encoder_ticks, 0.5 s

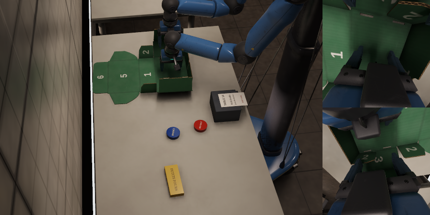R joints -12 9 99 0 -109 -77, 474 -129 989, -1 0 -100, 100 -2 -1, 88. L joints -26 15 77 13 -86 -65, 480 -39 918, 0 -24 -97, -100 1 0, 74. Torso joints 834. Base. Camera 650 1415 2299, -6 -66 -75, -100 9 0
1911,2156,3171,2052,808,1177,88,1747,2223,2920,2192,1070,1314,74,834,0,0,2048

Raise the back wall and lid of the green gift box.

1937,2276,3044,2051,822,1151,88,1747,2222,2895,2193,1094,1306,74,833,0,0,2048
